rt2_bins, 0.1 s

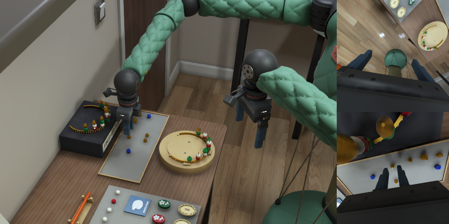R 856 -203 850, -1 0 -100, -55 -84 0, 24. L 608 206 1120, 0 0 -100, 0 -100 0, 110. Base. Camera 1144 1067 1948, -26 -74 -62, -95 31 3

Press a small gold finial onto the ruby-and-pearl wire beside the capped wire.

0 128 128 128 128 128 128 199 128 128 128 128 128 128 0 128 128 128
